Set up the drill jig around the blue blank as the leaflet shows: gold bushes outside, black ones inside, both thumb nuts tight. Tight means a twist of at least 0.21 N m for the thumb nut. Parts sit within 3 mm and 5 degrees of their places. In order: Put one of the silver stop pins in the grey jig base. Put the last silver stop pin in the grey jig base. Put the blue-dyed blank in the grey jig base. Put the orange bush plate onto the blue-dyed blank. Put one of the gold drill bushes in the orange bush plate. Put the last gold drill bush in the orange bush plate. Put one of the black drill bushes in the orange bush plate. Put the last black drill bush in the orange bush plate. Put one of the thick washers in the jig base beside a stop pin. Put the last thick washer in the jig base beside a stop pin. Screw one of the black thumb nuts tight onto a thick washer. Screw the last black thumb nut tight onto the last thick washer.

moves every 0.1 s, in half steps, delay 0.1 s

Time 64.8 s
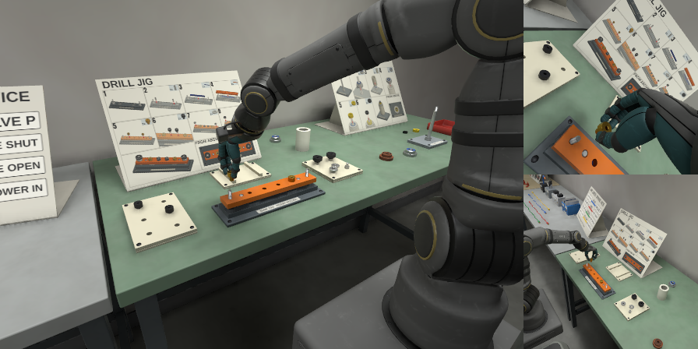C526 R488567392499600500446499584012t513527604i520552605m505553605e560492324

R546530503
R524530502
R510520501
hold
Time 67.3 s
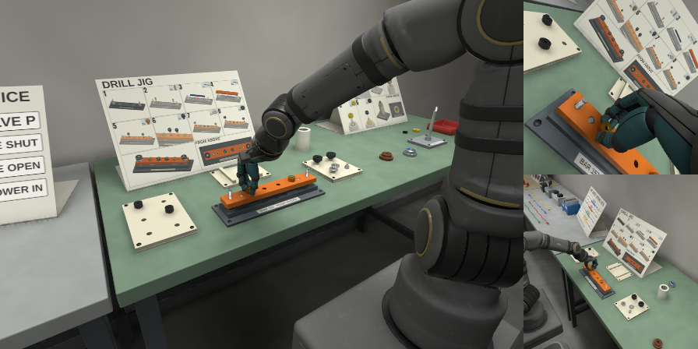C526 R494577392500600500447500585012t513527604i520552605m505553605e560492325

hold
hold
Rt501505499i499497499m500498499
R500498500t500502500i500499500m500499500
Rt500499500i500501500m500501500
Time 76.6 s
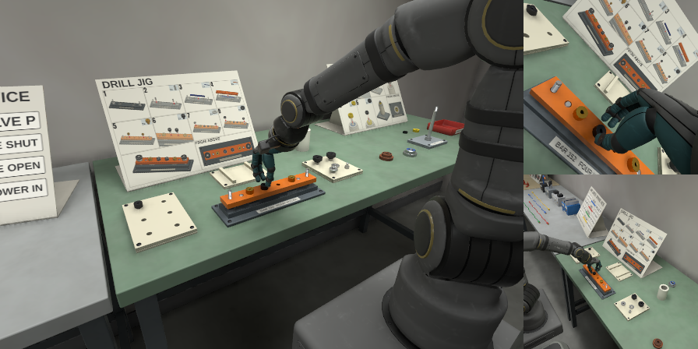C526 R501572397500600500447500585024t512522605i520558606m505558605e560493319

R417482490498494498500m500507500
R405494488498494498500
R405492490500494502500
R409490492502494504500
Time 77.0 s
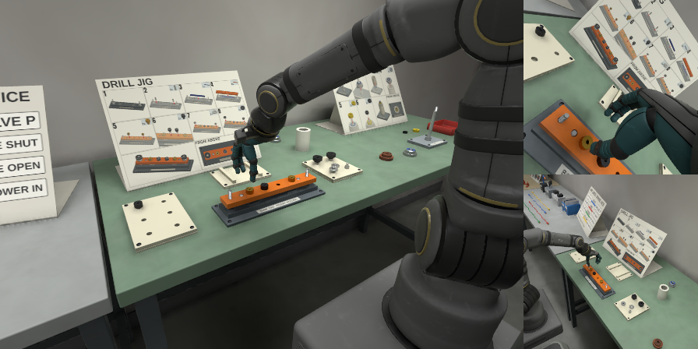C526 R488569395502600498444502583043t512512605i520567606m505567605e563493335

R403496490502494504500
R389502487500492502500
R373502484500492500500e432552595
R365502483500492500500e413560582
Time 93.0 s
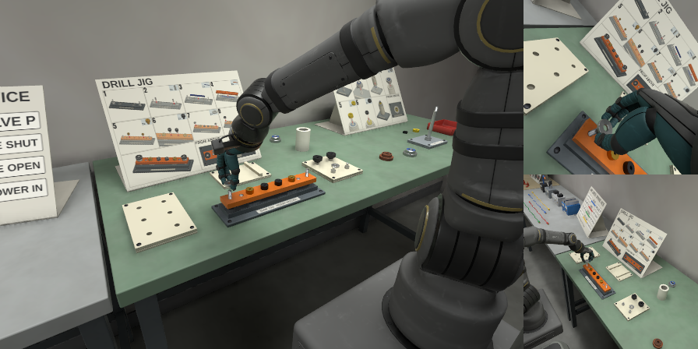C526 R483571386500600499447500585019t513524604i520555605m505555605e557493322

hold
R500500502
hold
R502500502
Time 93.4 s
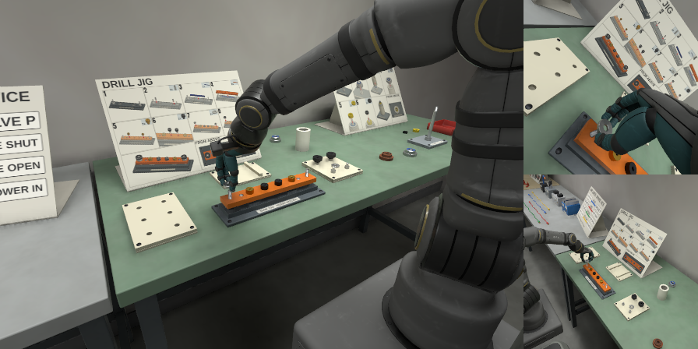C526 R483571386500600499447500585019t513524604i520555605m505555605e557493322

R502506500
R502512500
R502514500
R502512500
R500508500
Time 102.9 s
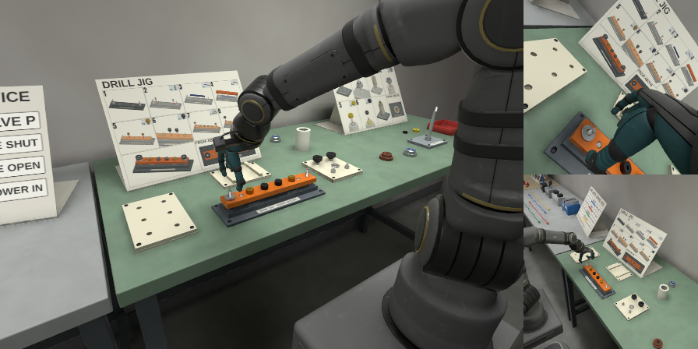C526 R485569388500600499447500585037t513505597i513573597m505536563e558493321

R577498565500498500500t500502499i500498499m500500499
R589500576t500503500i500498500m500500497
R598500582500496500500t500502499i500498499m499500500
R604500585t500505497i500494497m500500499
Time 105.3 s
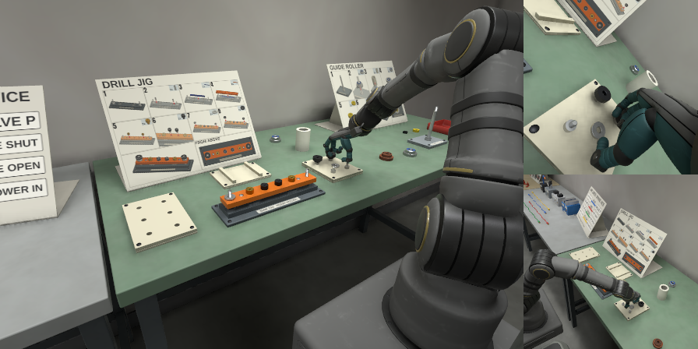C526 R556582447500600500441500580023t513515590i513564592m505536562e578502357

hold
R498512502500498500500
R498524504
R498532504
R500532502
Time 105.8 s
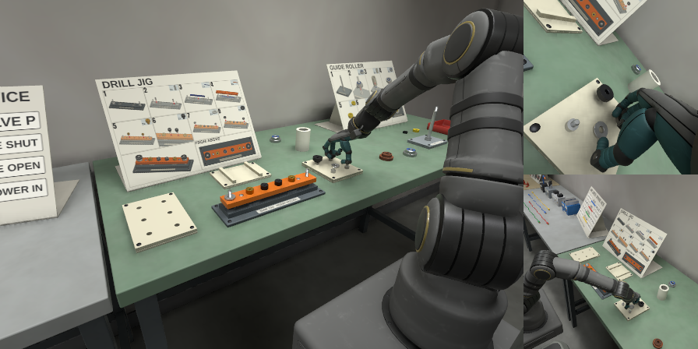C526 R556585447500600500440500580023t513515590i513564592m505536562e579503359

R500526500
R500520500
hold
R502516504
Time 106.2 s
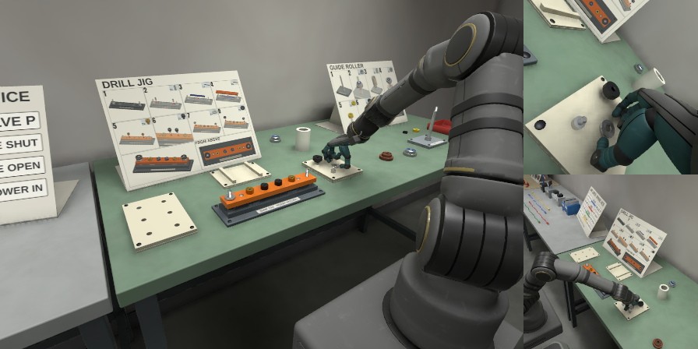C526 R556588447500600501440499580023t513515590i513564591m505536562e580504360

hold
Rm500501501
Rt500500501
Rt500502501i500498501
Rt500504501i500496501
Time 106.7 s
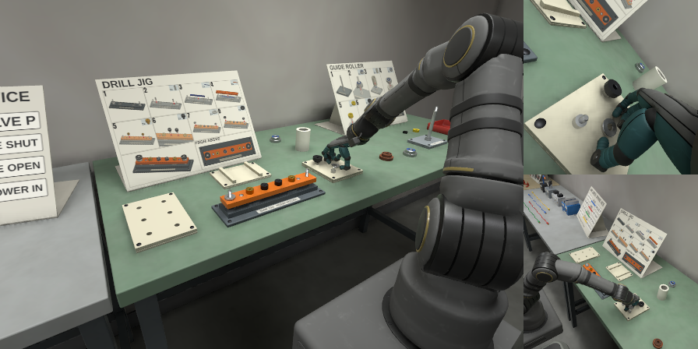C526 R556588447500600501440499580022t513515590i514563591m505536562e580504360

Rt501504500
Rt501504500i501496501
R502506504498500500500t501503500i501496501
Ri500496501
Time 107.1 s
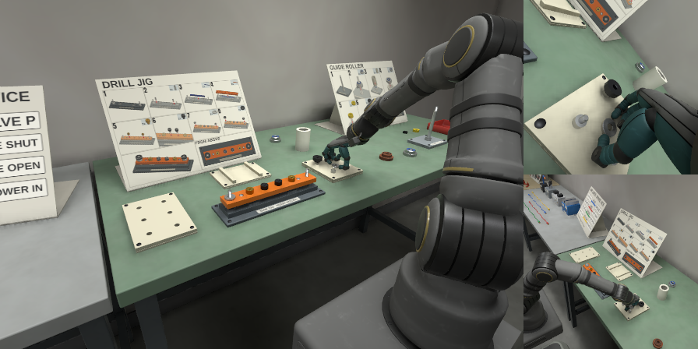C526 R556588447500600501440500580016t514519590i514559591m505536562e580504360

Rt500502500i500496501
R502506502t500503500i500496501
Rt500503500i500496500
Rt500499500i500500501
Rt500502499i500498499m500501500
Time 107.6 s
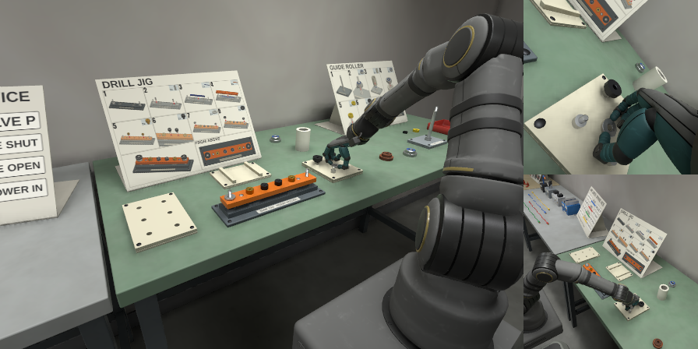C526 R556588447500600500440500580012t514521590i515555591m505536562e580504360

Rt501505498i501495498m500500498
Rt501507498i501493498m500500497
hold
R502502502t500506498i501492498m500500497
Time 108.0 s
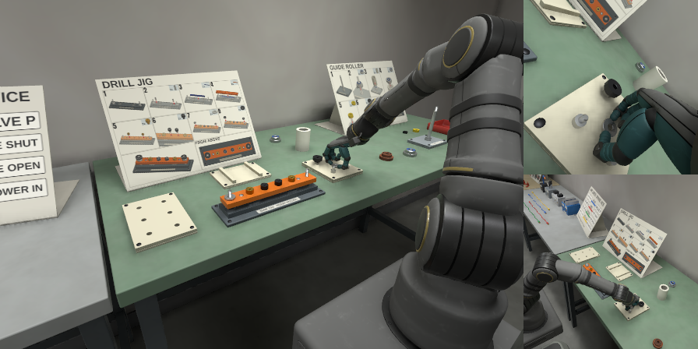C526 R556589447500600500440500580010t515522590i515555591m505536559e580504360

R502494502
R502484502
R500466502t500506498m501500497
R498448500500502500500t500503499i501494497
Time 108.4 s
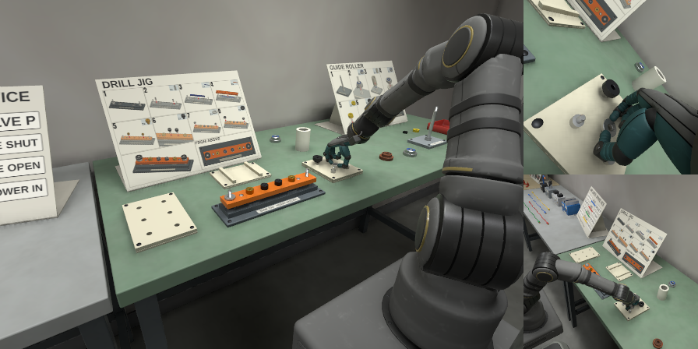C526 R556586447500600500440500580010t515523590i514555592m505536557e579503359

R496430496t500501500i501496498
R489420489500504500500m500501499
R472426466500506500500t499501499
R450444437
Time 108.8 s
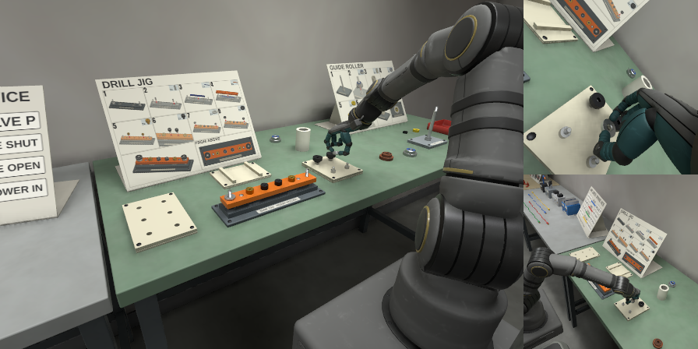C526 R554574445500600500441500581010t515523590i515555592m506537554e576499353

R428468413500506500500
R417486401498506500500t500502499i501495497
R417496399498508500500t500503499i501494497
R421500405498506500500t500504499m500501499
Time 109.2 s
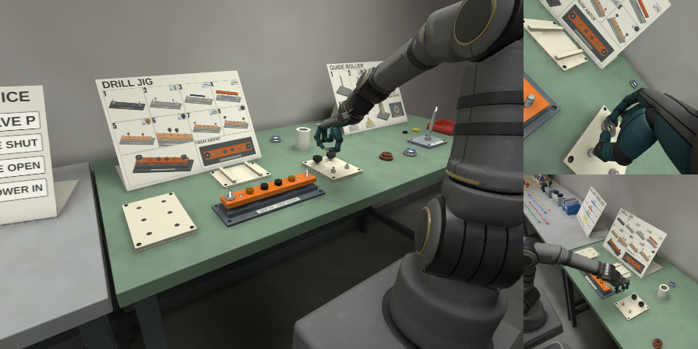C526 R542570430500600500445500583010t514523590i515555592m506537554e569493338

R432502416i501493497
R445504432498504500500t500505498i501492496
R463510452t500506498m500500499
R476516472
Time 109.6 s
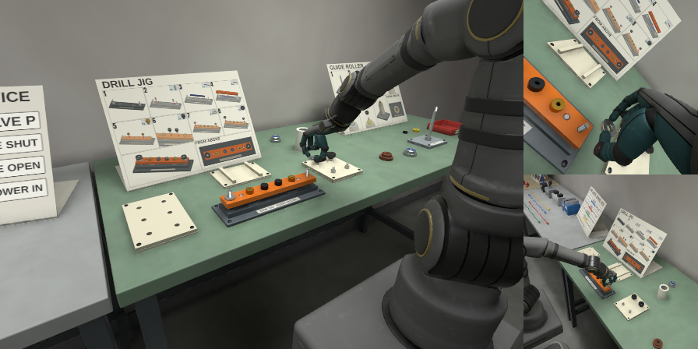C526 R531571417500600500447500585011t514523590i515555592m506538553e564492327

hold
Rt500503499i501494497
R500502500t500501499i501496498
Rm500500501
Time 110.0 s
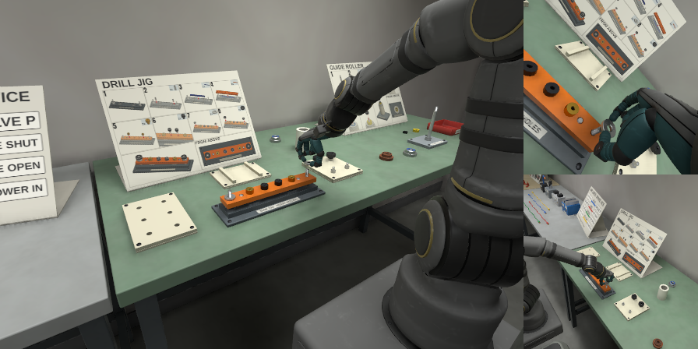C526 R530572415500600499447500585011t514523590i515555592m506538553e564492326

hold
R500500502502500500500m500500502
R498504500508498501500
R496508500514500503500
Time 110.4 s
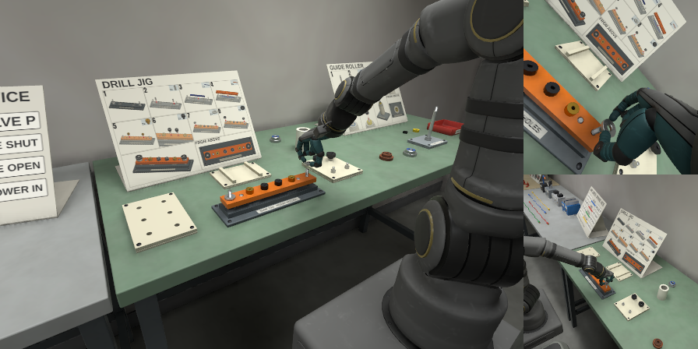C526 R530573415500600501447499585011t515523590i515555592m506538554e564492326

R496512500520500503500
R498512500520500503500
R500512500514500501500
R502510500
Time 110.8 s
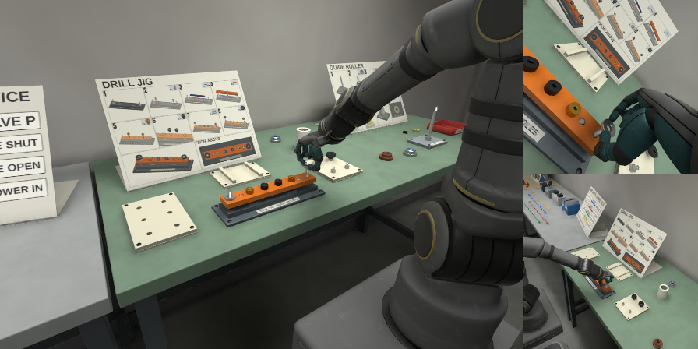C526 R529575415498599512447489584011t515523590i515555592m506538555e564492324

R502510500
R500508500
R500508500
R500508502
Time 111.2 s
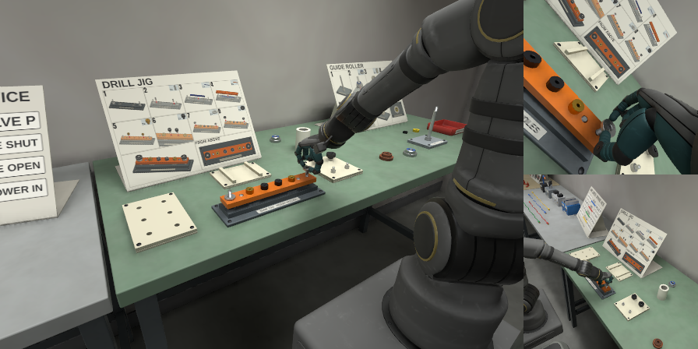C526 R529576415498599513447488584011t515523590i515555592m506538555e564492324

R500508502500500500500
hold
hold
hold
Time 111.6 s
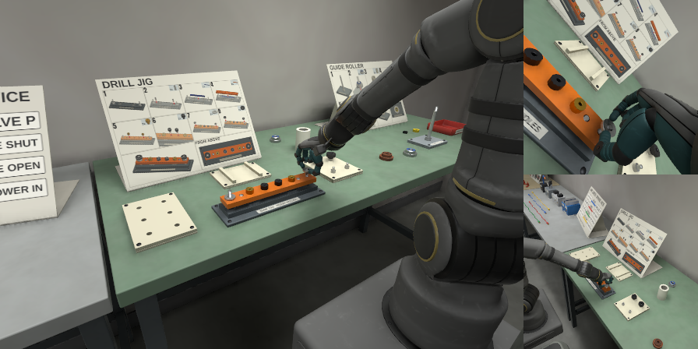C526 R529577415498599513447488584011t515523590i515555592m506538555e565492325

R500504500
R500510500
R500514500
R500514502
R502514502
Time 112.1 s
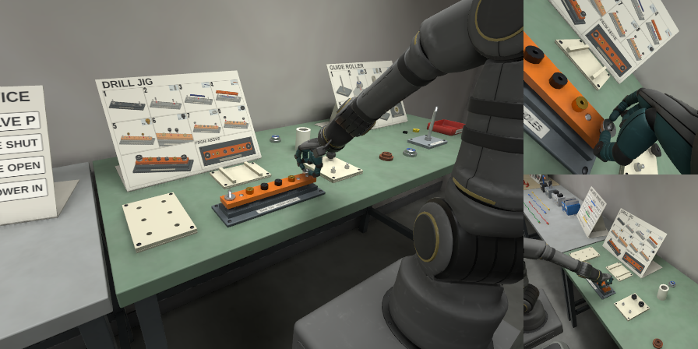C526 R529579415498599513447488584011t515523590i515555592m506538555e565492326

R502512502
R500510500
hold
R500502500
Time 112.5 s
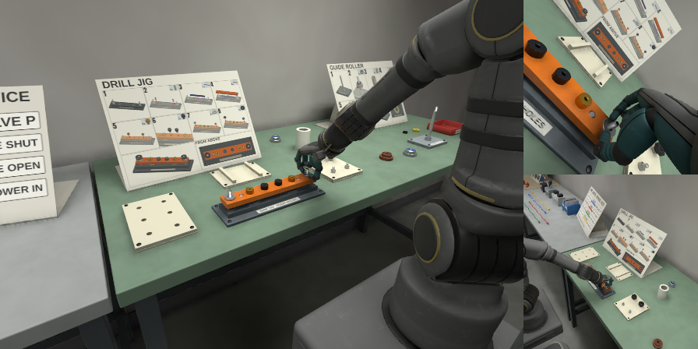C526 R529581415498599513447488584011t515523590i515555592m506538555e565492328

hold
hold
R500498502t499500500i500496498
R500496502t499500500i500499499
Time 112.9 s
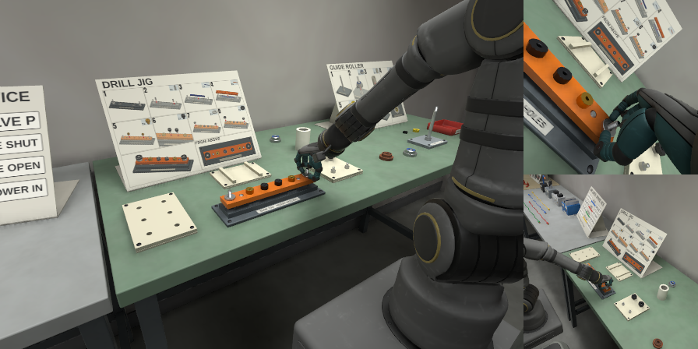C526 R529581415498599513447488584011t515523590i515555592m506538555e565492328

Rt500499500i500501500
R500494500t500499500
R500486500t500498500i500502500
R500476500t500496500i500505500m500500502
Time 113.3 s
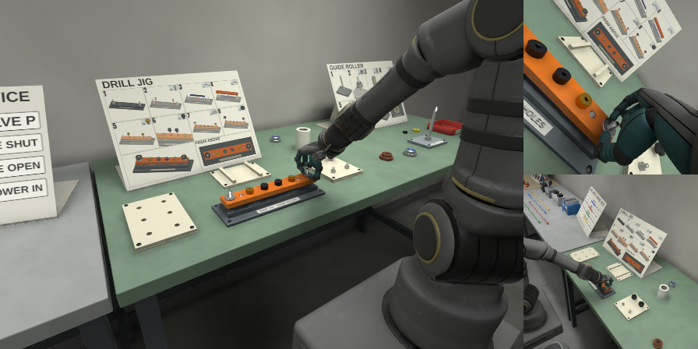C526 R529580415498599513447488584012t514522590i515556592m506538555e565492327

R500464502t499490501i499510500m500499504
R500456502t498487503i498514502m500499505
R500458502t499484509i499516509m500499504
R500466502t499485512i499517513m500500503
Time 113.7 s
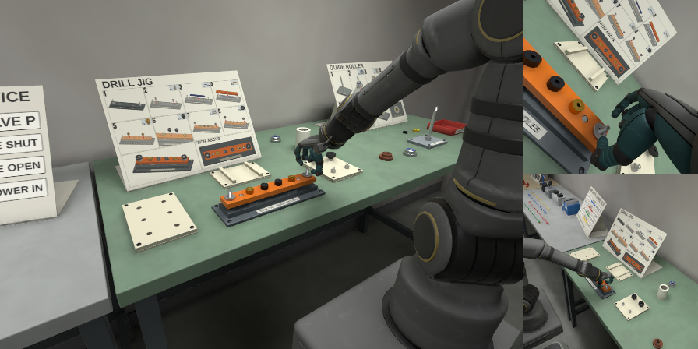C526 R529574415498599513447488584029t513511592i513568594m506537559e564492323

R500480502t501483510i500514510m500500502
Rt501487504i501508503
Rt500492500i500505499m500500501
Ri500503499
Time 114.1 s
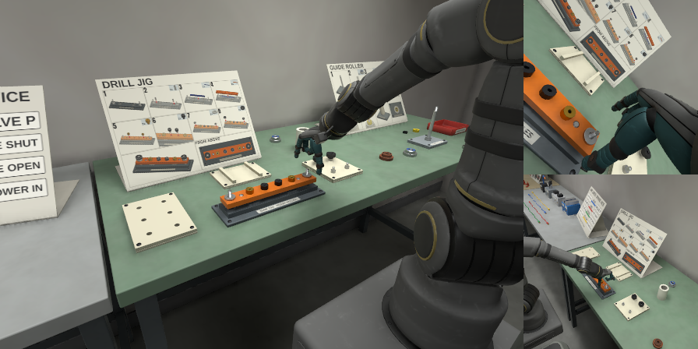C526 R529571415498599513447488584057t514492604i513585605m506537562e564492321

hold
hold
Rm500500501
Ri502500500m499500508
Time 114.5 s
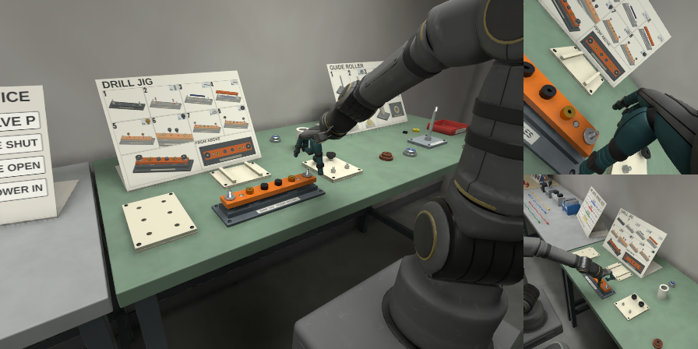C526 R529571415498599513447488584061t513490603i513589604m506537562e564492321

Ri505500500m498507525
Ri506501500m499531539
Ri505501500m500550533
Rm501540517
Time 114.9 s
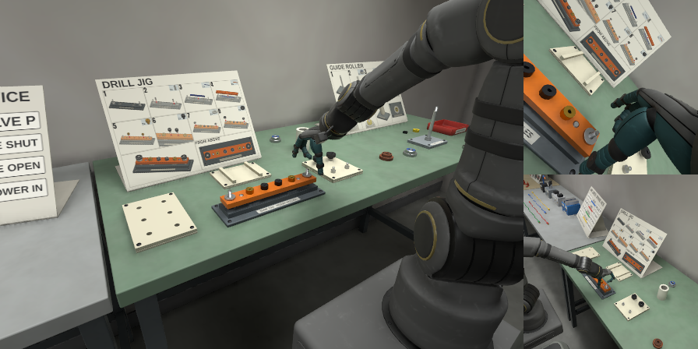C526 R529571415498599513447488584074t513490603i519589604m503563603e564492321

Rm502524502
Rm501511499
hold
Rt500505501i500496501m500497500
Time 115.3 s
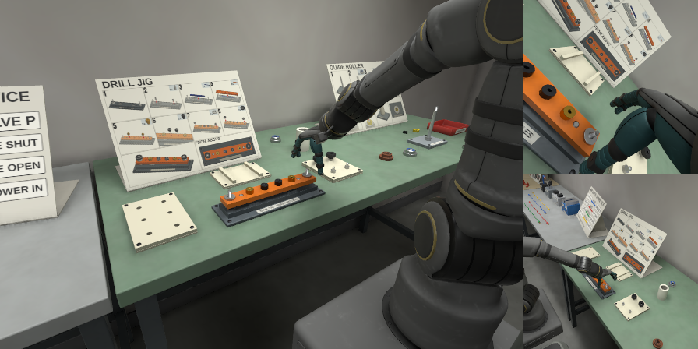C526 R529571415498599513447488584081t513490603i520589604m505589605e564492321

R502494506t500512501i500489501m500490500
R507486514t500516501i500485501m500487500
R512484531498502500500t500510500i500490500m500492500
R519486549496506500500t500506500i500498500m500497500
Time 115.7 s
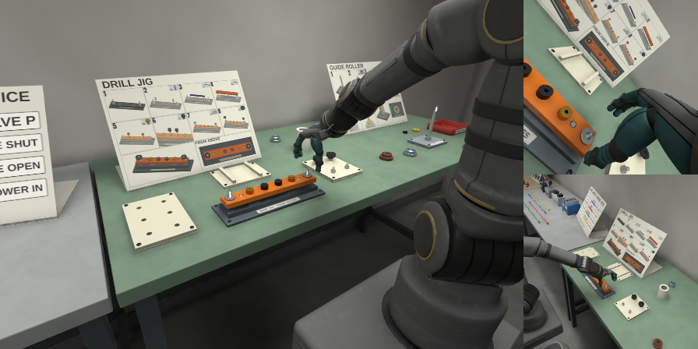C526 R530569417498599512447488584059t513504604i520575605m505577605e564492322

R525494570494508498500i500499500m500499500
R532496588492510499500t500503500
R537498604492512499500t500508500i500496500m500496500
R542500611490514499500t499500500i500497500
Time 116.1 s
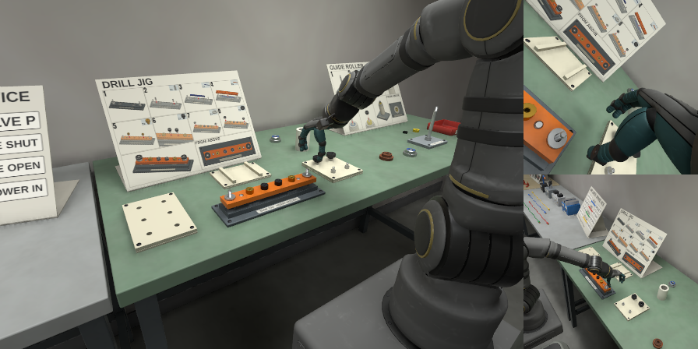C526 R535568431499600508452493587054t513508604i520574605m505575605e567493335

R541506609490514499500t500498500
R539516602492514499500
R529530578494512498500
R520542553494510500500
